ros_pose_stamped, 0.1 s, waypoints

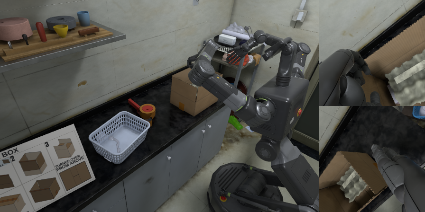R 472 -214 341, 29 87 -39, 50 -49 -72, 30, tips 55 104 74, 27 144 97, 4 154 102, -18 145 97, -40 123 85. L 563 56 292, 1 1 -100, -100 1 -1, 21, tips 16 -21 107, 17 -72 108, 6 -43 74, -10 -40 66, -21 -39 60. Base. Camera -183 1104 934, 57 -56 -60, -69 -72 2
right_pose: {position: {x: 0.4724, y: -0.2138, z: 0.3410}, orientation: {x: -0.821, y: -0.150, z: -0.262, w: 0.485}}
right_gripper: {position: 0.0299}
right_thumb: {thumb_x: 0.0551, thumb_y: 0.1037, thumb_z: 0.0744}
right_index: {index_x: 0.0266, index_y: 0.1437, index_z: 0.0967}
right_middle: {middle_x: 0.0042, middle_y: 0.1536, middle_z: 0.1019}
right_ring: {ring_x: -0.0175, ring_y: 0.1451, ring_z: 0.0975}
right_little: {little_x: -0.0397, little_y: 0.1226, little_z: 0.0849}
left_pose: {position: {x: 0.5629, y: 0.0560, z: 0.2924}, orientation: {x: -0.705, y: 0.709, z: 0.000, w: 0.006}}
left_gripper: {position: 0.0215}
left_thumb: {thumb_x: 0.0164, thumb_y: -0.0211, thumb_z: 0.1069}
left_index: {index_x: 0.0168, index_y: -0.0720, index_z: 0.1079}
left_middle: {middle_x: 0.0060, middle_y: -0.0433, middle_z: 0.0741}
left_ring: {ring_x: -0.0099, ring_y: -0.0403, ring_z: 0.0657}
left_little: {little_x: -0.0211, little_y: -0.0390, little_z: 0.0598}
base: {forward: 0.0000, left: 0.0000, turn_left: 0.000}

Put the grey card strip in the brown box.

right_pose: {position: {x: 0.4727, y: -0.2141, z: 0.3407}, orientation: {x: -0.821, y: -0.150, z: -0.260, w: 0.485}}
right_gripper: {position: 0.0298}
right_thumb: {thumb_x: 0.0552, thumb_y: 0.1034, thumb_z: 0.0750}
right_index: {index_x: 0.0266, index_y: 0.1431, index_z: 0.0973}
right_middle: {middle_x: 0.0038, middle_y: 0.1528, middle_z: 0.1017}
right_ring: {ring_x: -0.0175, ring_y: 0.1442, ring_z: 0.0981}
right_little: {little_x: -0.0398, little_y: 0.1233, little_z: 0.0840}
left_pose: {position: {x: 0.5590, y: 0.0671, z: 0.2928}, orientation: {x: -0.705, y: 0.709, z: 0.001, w: 0.005}}
left_gripper: {position: 0.0265}
left_thumb: {thumb_x: 0.0159, thumb_y: -0.0161, thumb_z: 0.1079}
left_index: {index_x: 0.0163, index_y: -0.0775, index_z: 0.1089}
left_middle: {middle_x: 0.0060, middle_y: -0.0433, middle_z: 0.0737}
left_ring: {ring_x: -0.0100, ring_y: -0.0396, ring_z: 0.0653}
left_little: {little_x: -0.0216, little_y: -0.0388, little_z: 0.0589}
base: {forward: -0.0003, left: 0.0000, turn_left: 0.000}
